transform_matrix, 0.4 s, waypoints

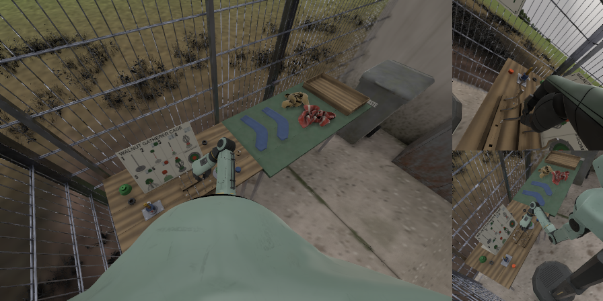R 491 87 139, -4 12 -99, -22 97 12, 0, tips 19 47 148, 22 65 150, 8 53 82, -14 49 73. Base. Camera 101 -7 979, 55 -6 -83, -10 -99 0
matrix: -0.975 -0.219 -0.036 0.491 -0.222 0.968 0.119 0.087 0.009 0.124 -0.992 0.139; gripper: 0.000; thumb: 0.019 0.047 0.148; index: 0.022 0.065 0.150; middle: 0.008 0.053 0.082; ring: -0.014 0.049 0.073
base: 0.000 0.000 0.000

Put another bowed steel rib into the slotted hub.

matrix: -0.981 0.191 0.016 0.504 0.191 0.974 0.123 0.022 0.008 0.123 -0.992 0.184; thumb: 0.021 0.061 0.144; index: 0.024 0.051 0.144; middle: 0.008 0.054 0.076; ring: -0.014 0.050 0.069
